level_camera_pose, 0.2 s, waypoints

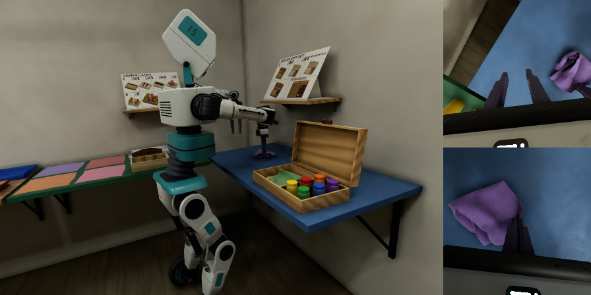R 244 401 1413, 1 100 0, -4 0 -100, 2. L 86 281 1616, 0 100 0, 92 0 -39, 42. Base. Camera 1234, -2 23 97, 100 8 0
R561600603501600500496500400002 L522570654500600500592500461042 B500500500

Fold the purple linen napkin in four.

R558599595500600499492499400000
